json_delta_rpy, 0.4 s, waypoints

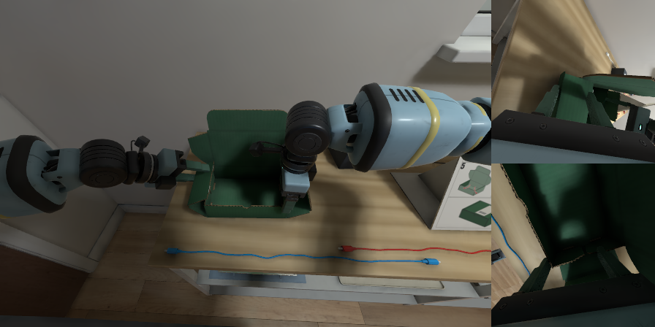R 476 -90 68, 5 0 -100, 100 -6 5, 86. L 523 146 76, 43 -64 -64, 1 -70 71, 52. Base. Camera 221 3 453, 67 3 -74, 4 -100 0

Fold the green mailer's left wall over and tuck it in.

{"right": {"position": {"x": 1.5, "y": -0.9, "z": -7.9}, "rotation": {"roll": -0.1, "pitch": 1.0, "yaw": -0.5}, "grip": 0.78}, "left": {"position": {"x": 0.7, "y": -28.3, "z": 8.0}, "rotation": {"roll": 3.1, "pitch": 0.1, "yaw": 0.0}}}
